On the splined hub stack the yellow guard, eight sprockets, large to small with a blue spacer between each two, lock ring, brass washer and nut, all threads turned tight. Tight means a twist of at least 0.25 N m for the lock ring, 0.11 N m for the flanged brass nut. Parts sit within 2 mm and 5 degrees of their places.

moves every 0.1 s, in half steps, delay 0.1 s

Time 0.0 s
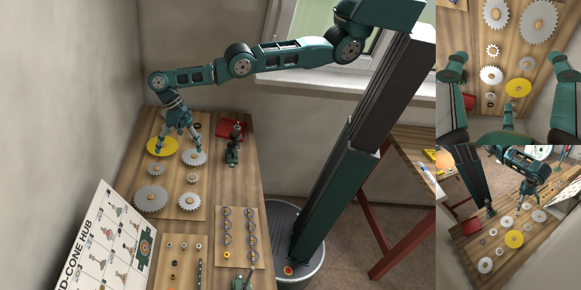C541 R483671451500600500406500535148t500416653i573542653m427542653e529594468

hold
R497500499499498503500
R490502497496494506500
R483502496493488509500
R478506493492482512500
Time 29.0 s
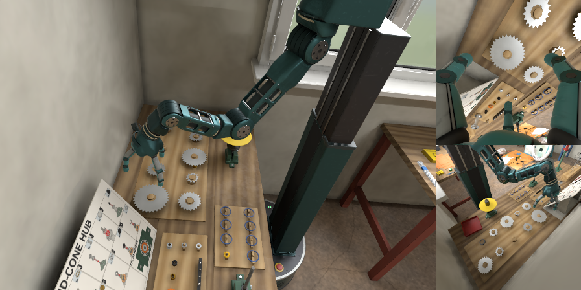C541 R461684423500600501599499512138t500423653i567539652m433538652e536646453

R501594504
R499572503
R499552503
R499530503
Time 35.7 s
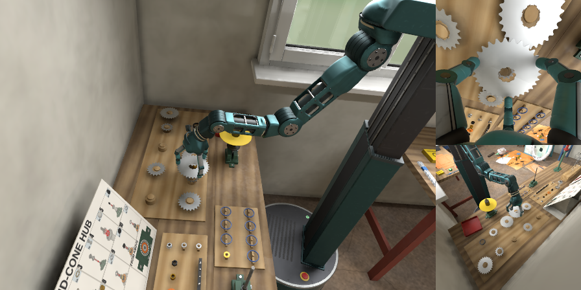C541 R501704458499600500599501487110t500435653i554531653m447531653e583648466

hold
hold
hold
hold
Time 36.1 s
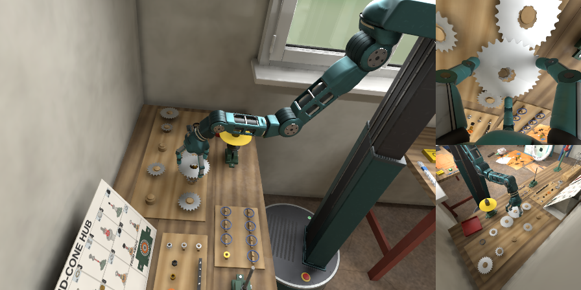C541 R499705458500600499599500487110t500435653i554531653m447531653e583648466

hold
hold
hold
R504492505500502500500
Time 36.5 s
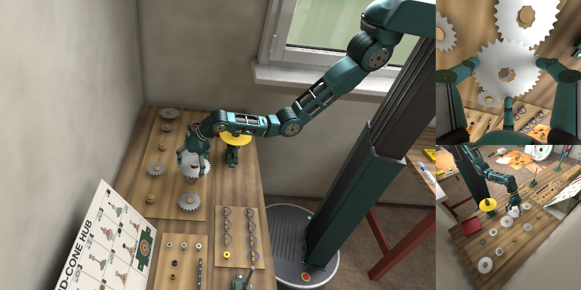C541 R500704458500600499599500487110t500435653i554531653m447531653e583648466

R510480509502504499500
R517462517502506499500
R525448525500508500500
R533432535500512500500
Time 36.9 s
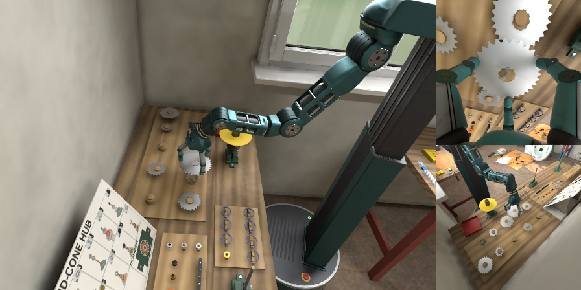C541 R502699460500600500599500484110t500435653i554531653m447531653e585650467

R540418542499516498500
R546412547499518498500
R550414547499520498500
R554418550502522499500
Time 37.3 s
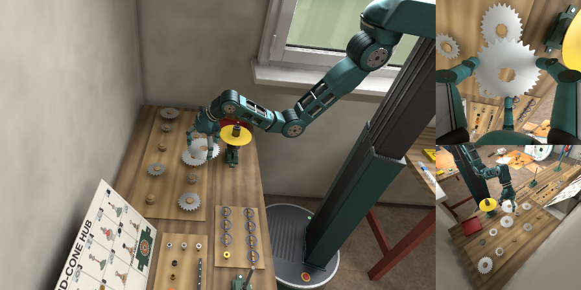C541 R511683469500600500596500473110t500435653i554531653m447531653e589652470

R557424553501522497500
R563434557501526497500
R571448563499530498500
R579470566499532498500
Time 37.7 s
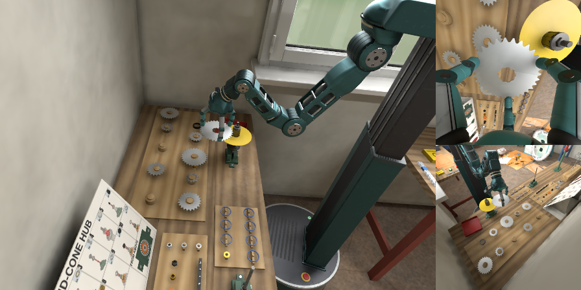C541 R523668480499600500590501457110t500435653i554531653m447531653e591653473

R582490567499534498500
R572512558501532497500
R556532545501524497500
R533540526501514497500
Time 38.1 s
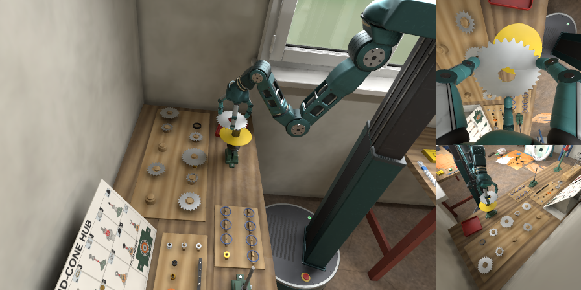C541 R537667492499600499580500439110t500435653i554531653m447531653e597656476

R515538511
R503526503502502499500
R500516500
hold
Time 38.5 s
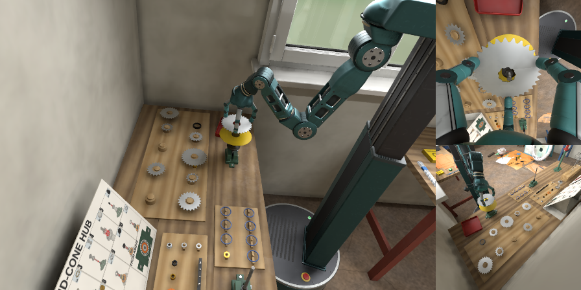C541 R541674495500600500575500434110t500435653i554531653m447531653e605659476

hold
hold
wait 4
R503500501494502502500
R505504502488504502500
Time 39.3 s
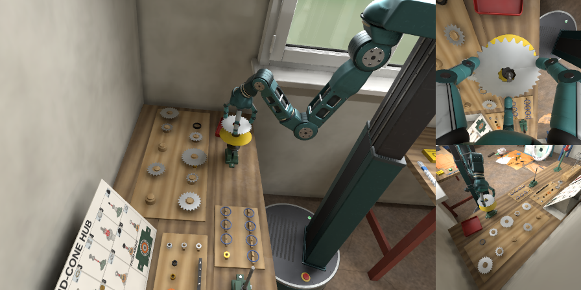C541 R541675495500600499575499434110t500435653i554531653m447531653e605659476

R506506504482504503500
R506506504480504503500
R506506504484504504500
R505508502
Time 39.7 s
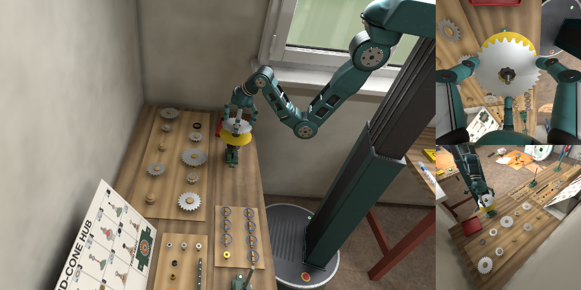C541 R542676495498599488573493433110t500435653i554531653m447531653e606659478

R502506499
R499502496500500500500
R498500494
R498500494504500499500
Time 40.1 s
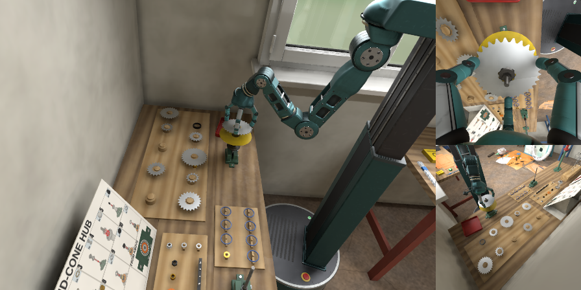C541 R542677495497599486573492432110t500435653i554531653m447531653e608659478

R500500496509500496500
R500498496512500498500
R499498496514500497500
R499500496516500496500
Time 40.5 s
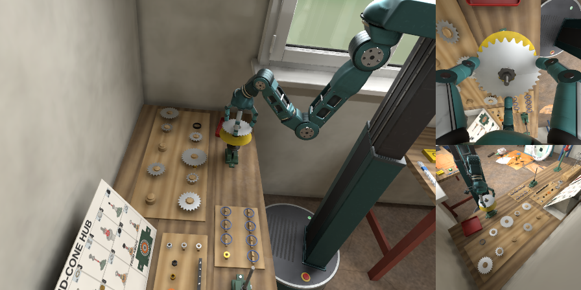C541 R542677494499600493573496432110t500435653i554531653m447531653e607659477

R499502498512500498500
R500506500
R501510502
R500512500
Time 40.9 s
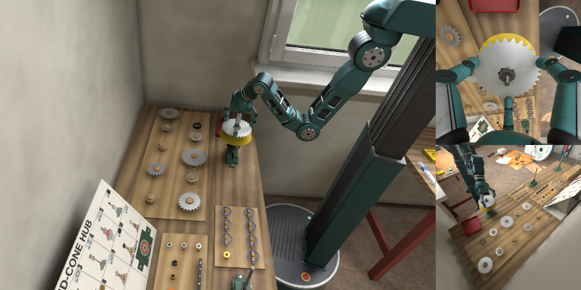C541 R542679494500600499573499431110t500435653i554531653m447531653e608660476

R500512500
R500512500
R500510500
R500510500
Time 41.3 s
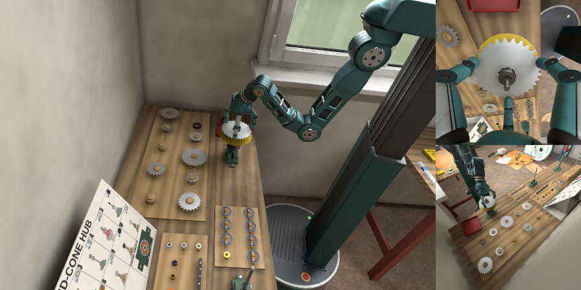C541 R542681494500600499573499432110t500435653i554531653m447531653e609660475

R502510499
R500512500
R500510500
R500510500
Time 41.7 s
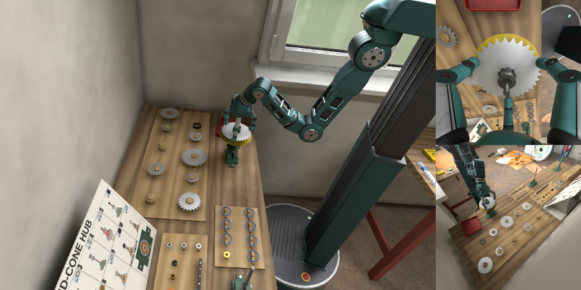C541 R542684494500600499573499431110t500435653i554531653m447531653e611660475

R500512500
R500512500
R500510500
R502510499
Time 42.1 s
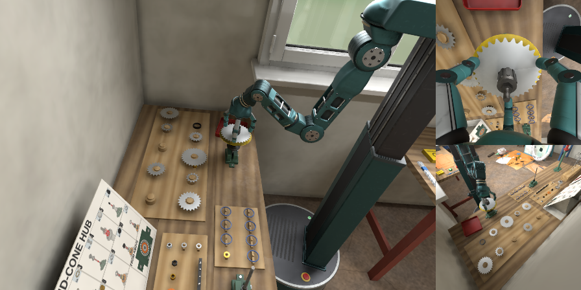C541 R542686494500600499573499432110t500435653i554531653m447531653e612661475

R500510500
R500508500
hold
hold
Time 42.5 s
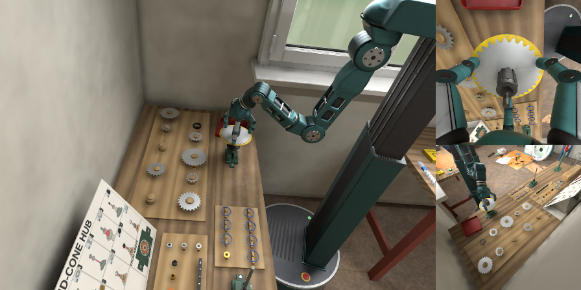C541 R542688494500600499573499432110t500435653i554531653m447531653e613661475

R500502500t500512500i483491499m516491499
Rt500504500i494497500m505497500
Rt500499500i501500500m499500500
Rt500498500i501501500m499501500
Rt500497500i502501500m498501500
Rt500497500i503502500m497502500
Rt500494500i507504500m494503500
Rt500492500i512507500m490506500
Rt500483498i514508499m489507500
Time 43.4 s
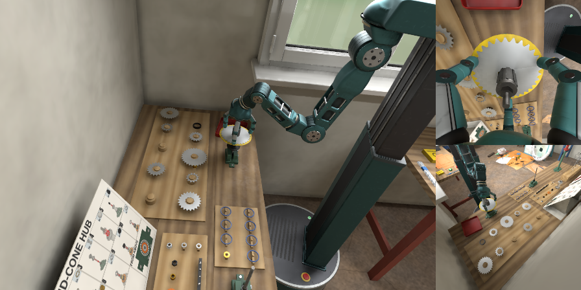C541 R542688494500600499573499432119t500431653i559534653m442533653e613661475

Rt500480497i511506500m490506500
R500500500t500486498i508505500m492505500
Rt500498500i504502500m494503499
Rt500504502m497502500
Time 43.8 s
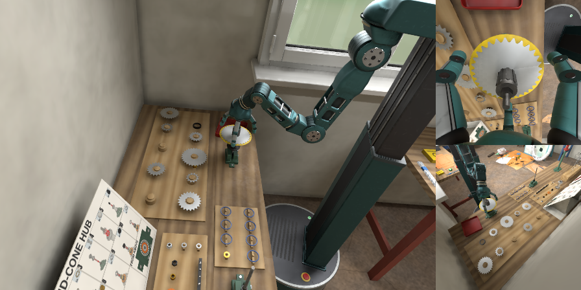C541 R542688494500600499573499431148t500411651i573542652m429541653e613661475

R500496500t500512502i496498500m503498500
R500482500t500516501i492495500m509495500
R500464500503500501500t500513500i490494500m510494500
R500442500t500508500i490494500m509495500
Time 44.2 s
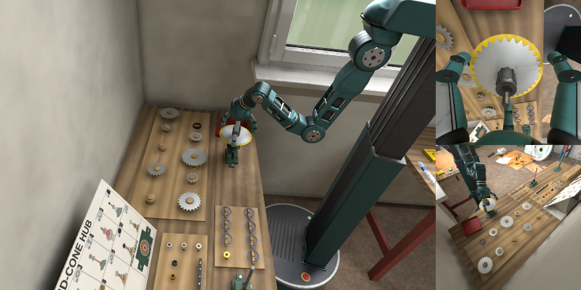C541 R542686494500600499573499431136t500426653i567539653m434538653e612661475

R499426496500498500500t500505500i490494500m510494500
R497414480500492500500t500504500i490494500m510494500
R493418455500486500500t500505500i490494500m510494500
R489448423499476498500t500506500i490494500m510494500
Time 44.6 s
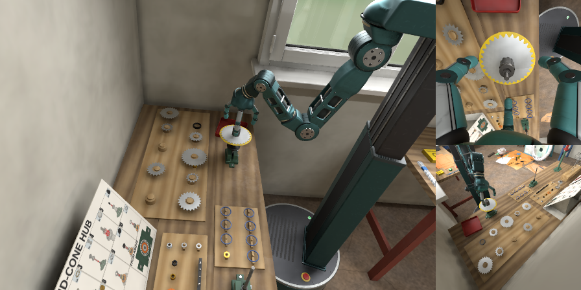C541 R542670492499600500575501434113t500433653i555532653m446531653e602658475

R486486398499470498500t500507500i490494500m510494500
R485520390499466498500t500508500i490494500m510494500
R487540394500468500500t500508500i490494499m510494498
R487554400500470500500t500509500i490494494m510494493
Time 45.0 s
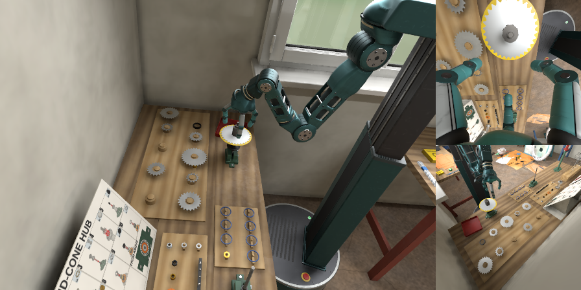C541 R540668474500600500586500449092t500440653i545526653m456525653e601657470

R489562404498472501500t500509499i490494489m510494488
R487566406498474501500t500509499i489494485m510494486
R487568406498474501500t500511494i496498493m504498493
R487566406498474501500t500512490i496498494m503498495
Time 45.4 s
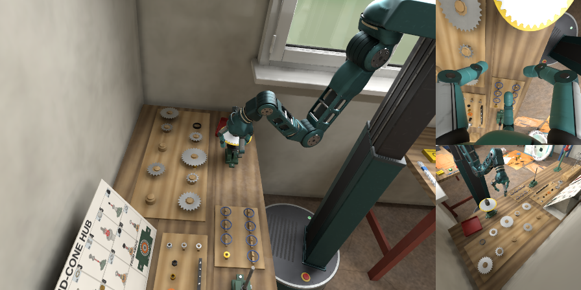C541 R537681452500600501595500469060t500453652i529517640m471517639e606659464

R487566406498476501500t500511488
R487566404498478501500t500510492i498499498
R486566407498480501500t500505500i495497497m505497497
R487558417499482503500t500497503i499500500m500500499
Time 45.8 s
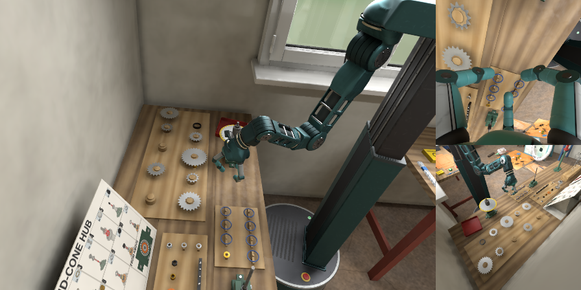C541 R535693434501600501599499484048t500466640i527516637m473516637e607658460

R490550429497484503500t500500497m499500500
R492538445496488501500t500501497i499499500m501499500
R494528462498492501500t500506496i494497497m506496498
R496516478t500501498i501500500m500500501
